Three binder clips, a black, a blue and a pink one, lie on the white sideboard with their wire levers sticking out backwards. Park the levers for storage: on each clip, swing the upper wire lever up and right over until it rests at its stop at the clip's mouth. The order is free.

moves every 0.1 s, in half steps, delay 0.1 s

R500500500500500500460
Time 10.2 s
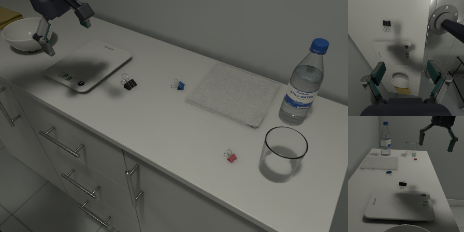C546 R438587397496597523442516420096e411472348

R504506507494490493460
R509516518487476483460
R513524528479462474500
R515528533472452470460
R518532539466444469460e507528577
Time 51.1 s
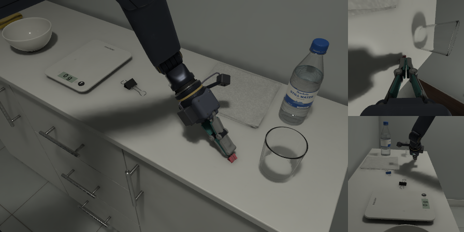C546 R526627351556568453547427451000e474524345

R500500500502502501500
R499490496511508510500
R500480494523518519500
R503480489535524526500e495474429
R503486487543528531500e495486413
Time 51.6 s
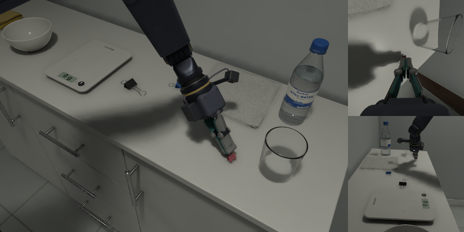C546 R526624350541581459549442434000e473520336

R502490483549532529500e495498404
R501494481552534528500
R499500480553532524500
R499504480552530520500
R497510480545526515500
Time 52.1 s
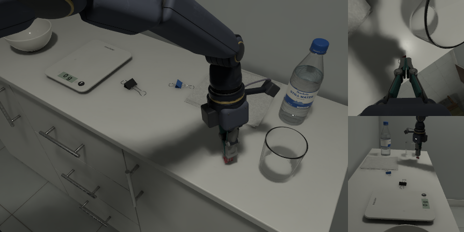C546 R526622345511599496533492406000e471523310

R496514484535520510500
R496512491520512505500
R497508497507504502510
R500506500500500500508
hold
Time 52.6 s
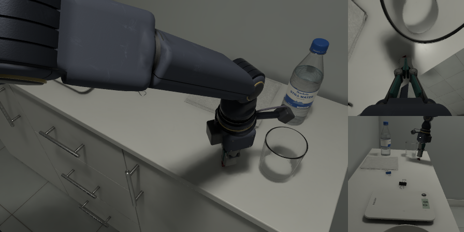C546 R525624342506599512523511403000e469528301

hold
hold
R500500500500500500500
R500500500
R503504495498500509500
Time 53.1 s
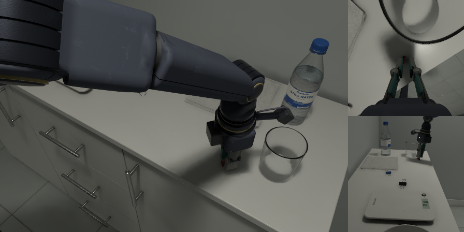C546 R525625342506599512523510403014e469528301

R504508491496498517500
R501510496497498513500
R500508498
R500506502507500502500
R499506504515500502500e496526476
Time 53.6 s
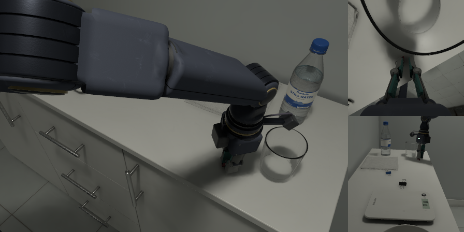C546 R526627341497599512523513404014e471533302

R499506504517500504500
R499504502516500504500
R500498498511500501500
R501492496
R500494494
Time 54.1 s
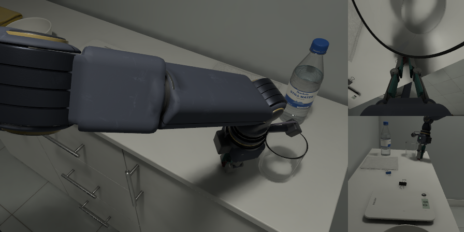C546 R526626342494597523523524406014e470538297

R501500489
R502506491
R501508498
R499506504
R498506509
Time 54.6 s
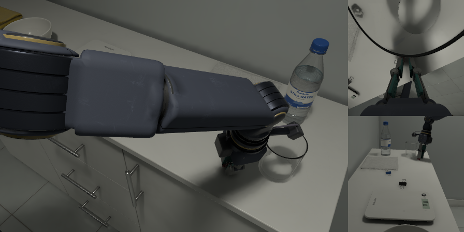C546 R526627340495597524523524406014e470538297

R499508511507500502500
R498508509513500503500
R497508505515500502500
R499506504515500502500
R499506504
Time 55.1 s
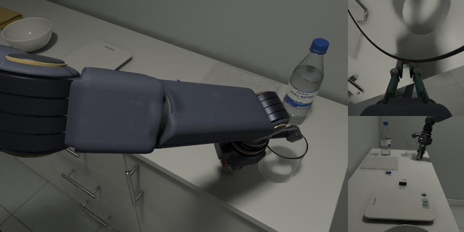C546 R526628342492594534522535409014e469543295

R499504502500500500500
R499490504483500498500
R499476504467500494500
R499466504461500491500e510430549
R498466507459500492486e508436558
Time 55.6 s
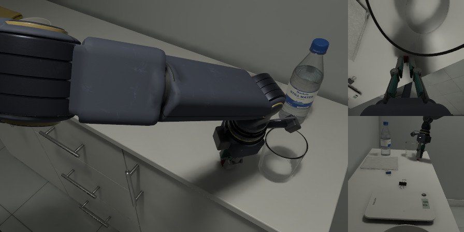C546 R525624343496599516523516404014e470533301

R497474519461500491500e511446569
R493486531463500493500e513460577
R495494528465500492500e513476575
R497498519469500493500
R498500509483500496500
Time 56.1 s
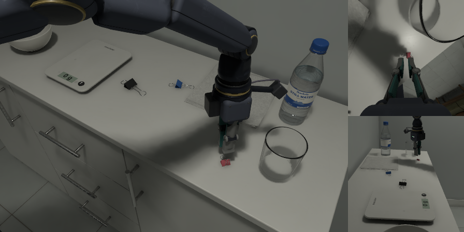C546 R524620349503599485523484404007e473524317

hold
hold
hold
hold
hold
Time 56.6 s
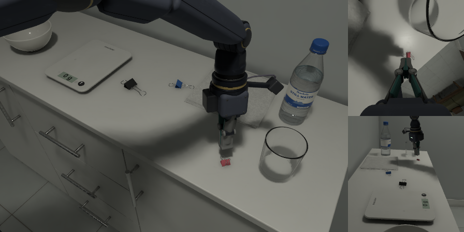C546 R524620349505598480523479405000e473523322

R500510498474500494500
R499520496448500488500
R499522496437500487500
R501520496441502486500
R501520496462500489500
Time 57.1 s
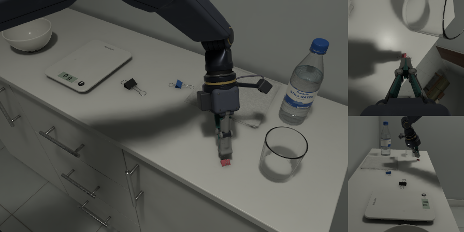C546 R524625348513581442518441422000e476529344

R501518496
R501514496
R501510498504500501500e503508489
R501506498520500505500e504490458
R501502496539500509500
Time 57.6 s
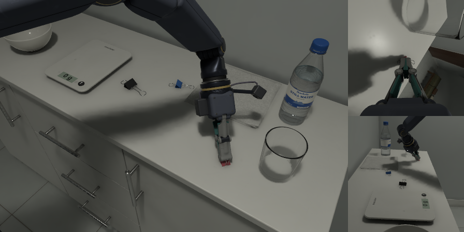C546 R524628347514578440518438424000e476532346

R499502494550500510500
R499502494552500512510
R500502490555500515508
R500504485559500514515e485518382
R504504484550500510500e482528395
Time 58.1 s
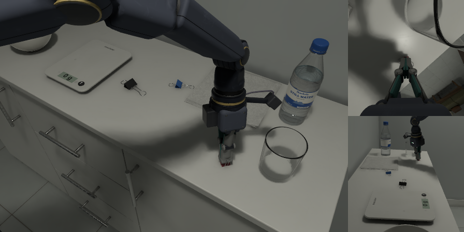C546 R524627346504598482522482404001e475527323

R502506485539500507520
R503506487533500506500
R502508485529500507500
R501510489526500506500
R499510496522500505500
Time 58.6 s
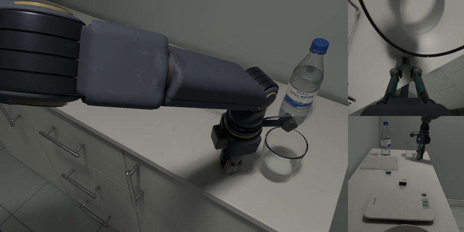C546 R526628342496599516522516404019e471534302

R498508500515500502500
R498504500507500502500
R498496500
R499486502498500499500
R500480502498500499500
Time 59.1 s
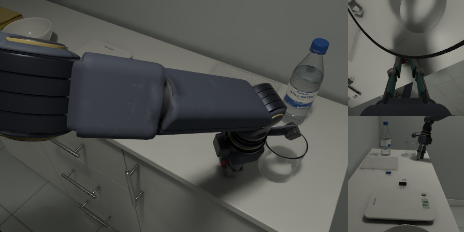C546 R525627341494597525522525406023e470539297

R500482500498498499514
R501486498488484495500
R501486498479466491500
R500484500472452488500e508470533
R499482502466444488500e508468539
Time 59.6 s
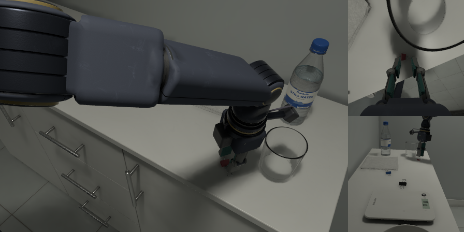C546 R526623341497599513539513409030e470533300

R498480507459436492500e512466555
R498480509455432495500e515470566
R498486515453430501500e517482574
R496496517451430508500e518496580
R497502519450434513500e519508584
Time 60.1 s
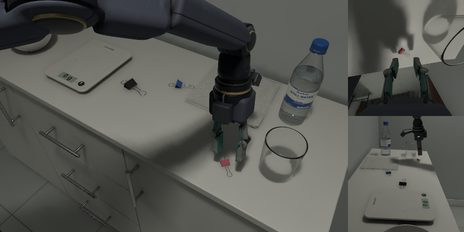C546 R525619344507595469589480459037e474525320

R496508517449438519500e517520582
R497512513452444522500e515530577
R498514509454450524500
R499514504460460522500
R499512502468470520500
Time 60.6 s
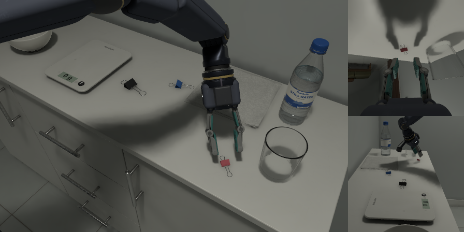C546 R524621347514575436599493515037e477533340

R499508502483482513500
hold
hold
R500500500
R500502498
R500518492
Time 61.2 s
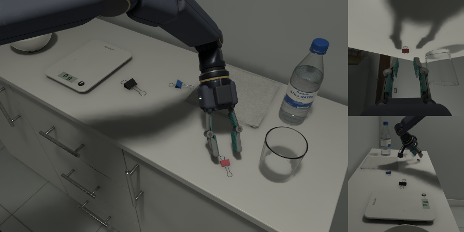C546 R524623348516571431597500523037e477535343

R500532485500502498500
R500530490
R500518498500500500476
R500508500
hold
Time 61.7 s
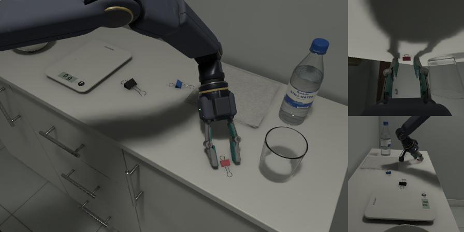C546 R524628346515571431598500522037e478539343

hold
hold
hold
hold
hold
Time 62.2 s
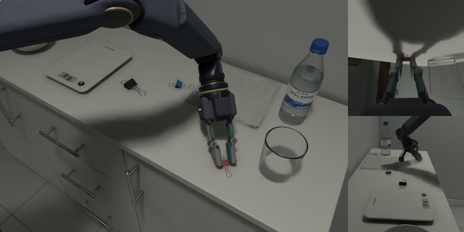C546 R524629346516571431598500522018e478539343

R500498500504500501494
R501482498524500504500
R502468493546500509500e491444407
R501470487565502515500e484450370
R500480485577502518500e474472354
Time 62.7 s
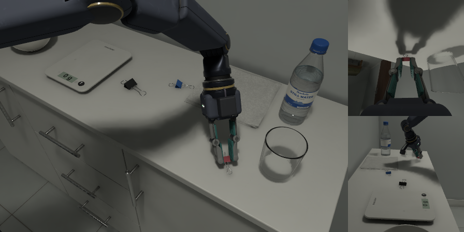C546 R524624344510589455598500522018e476530326

R502486485585500518500e464504348
R505490486589500519500e459542352
R505492486587500517500e457576371
R505496486582500516500
R503502487572500515500
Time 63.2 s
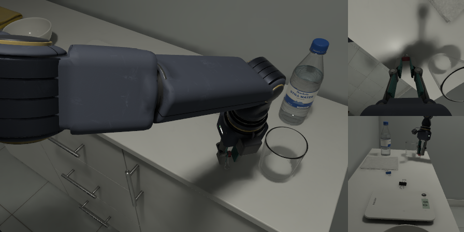C546 R525621341494597525598501522018e468537295

R502508491559500512500
R499514496533500506500
R500516498
R500512500
R500506498
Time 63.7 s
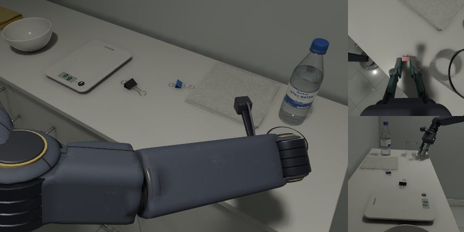C546 R525623339487582556598500522018e464555286

R500506494
R500504494
R501500496
R501494498496500499500
R503482503480494495500
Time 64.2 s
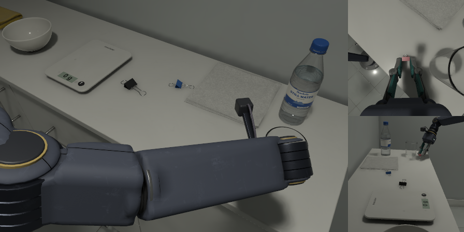C546 R526623338487582556598500522018e464555286

R505474511461486491500
R506480515445480485500e526424547
R507490519437478479500
R505498519432474474500
R505504521426472469500
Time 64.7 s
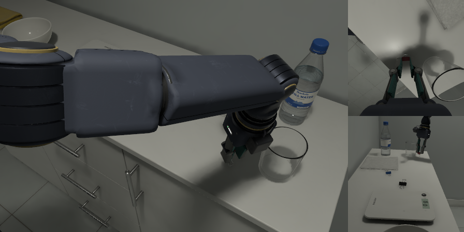C546 R527619342497600506592500540018e471534301

R503510522427472465500e525444607
R503514520430474460500e521466608
R502518518436474458500e517488609
R500520516442476459500e516508605
R499522513451480463500e512526590
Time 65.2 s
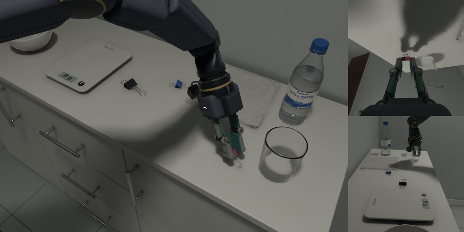C546 R528623348538578451579500562018e476527330

R500520510463484468500
R500518506479490483500
R499514502
R500508500
R500506500500500500515
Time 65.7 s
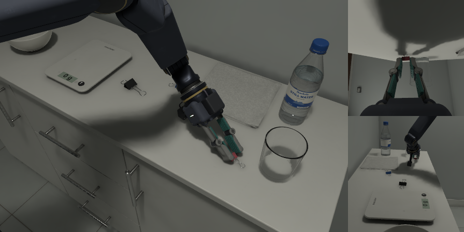C546 R528627349553562443573500568018e477533341

hold
R500502500
hold
hold
hold
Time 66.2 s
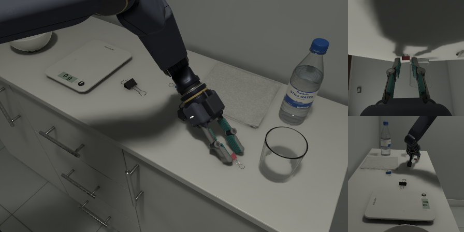C546 R528628349554562442573500568031e477533341

hold
hold
R500478500
R500456500500500500540
R494440500500500500540
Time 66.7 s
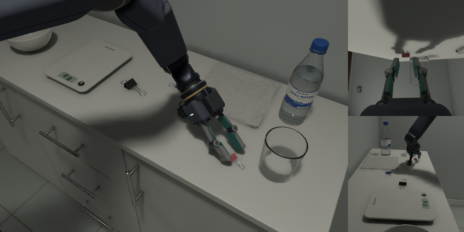C546 R528623349554562443573500568033e476529340

R485430498500500500540e481442482
R472418497500500500540e474432478
R459414494500502500540e466424480
R451424494500502500540e463428484
R453442493500500500540
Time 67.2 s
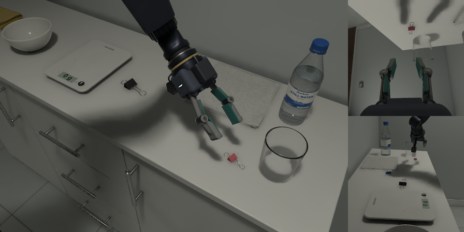C546 R519602348554562443573499568058e469510335

R472468497500500500538
R491490498
hold
hold
hold
